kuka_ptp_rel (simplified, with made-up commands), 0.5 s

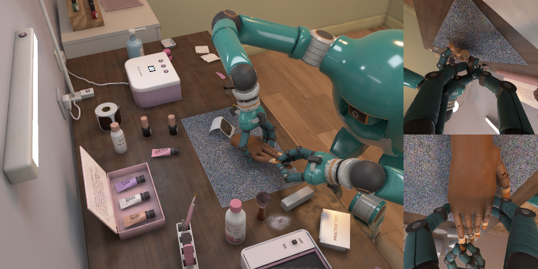R joints 142 73 -90 106 -63 74 55, 520 -108 46, -3 27 -96, -100 -10 0, 69, tips 0 -44 145, 12 41 146, -12 44 146. L joints 108 73 -59 111 -55 39 72, 534 -3 85, 7 -89 -45, 93 22 -29, 4, tips 0 13 146, 12 -13 147, -12 -4 144. Torso joints 213. Camera 1111 417 818, -44 -60 -67, -77 63 -5

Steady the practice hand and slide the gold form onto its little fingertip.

R: GRIP(54.2)
L: PTP_REL {A1 -1.56, A2 3.34, A3 2.64, A4 0.66, A5 3.38, A6 2.22, A7 -2.48}
L: GRIP(0.0)
